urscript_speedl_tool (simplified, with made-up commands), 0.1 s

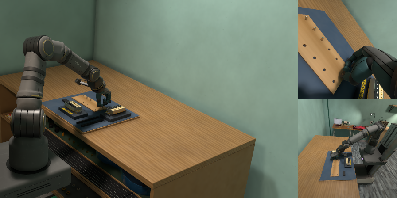R -125 825 1844, 0 100 0, 61 0 79, 0, tips 15 32 90, 16 45 92, 6 37 61. Base. Camera 843, 4 38 92, 100 -10 0

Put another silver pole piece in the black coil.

speedl(in_tool([0.000, 0.000, 0.000, 0.00, 0.00, 0.00]), a=5)
rq_move(255)
set_thumb([0.000, 0.000, 0.000])
set_index([0.000, 0.000, 0.000])
set_middle([0.000, 0.000, 0.000])
set_base([0.000, 0.000, 0.00])
